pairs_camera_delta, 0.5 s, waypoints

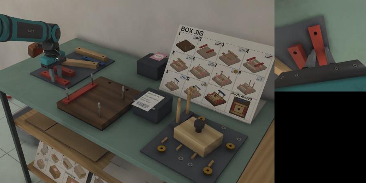R -382 -66 1421, 1 84 54, -60 44 -67, 29. Base. Camera 730, -1 -84 -54

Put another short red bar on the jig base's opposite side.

position x=+4 y=-28 z=-22 rotation rx=-0.2 ry=+1.3 rz=+0.8 grip=-10 | base forward=+0 left=+0 turn_left=+0.0
